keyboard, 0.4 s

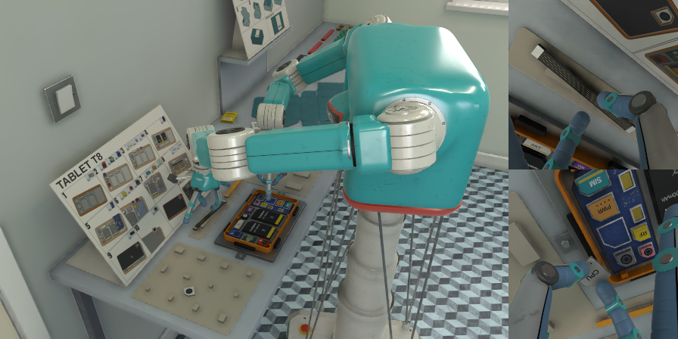R 37 776 1058, 0 100 1, -100 0 10, 13, tips 0 -14 123, 81 0 120, 0 13 122, -79 0 121. L -139 795 972, 1 100 0, -84 1 54, 15, tips 0 14 123, 96 0 109, 0 -14 123, -95 0 110. Base. Camera 837, -1 57 82, 100 1 0

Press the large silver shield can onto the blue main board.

R> d1 f15 s31 e16 x13
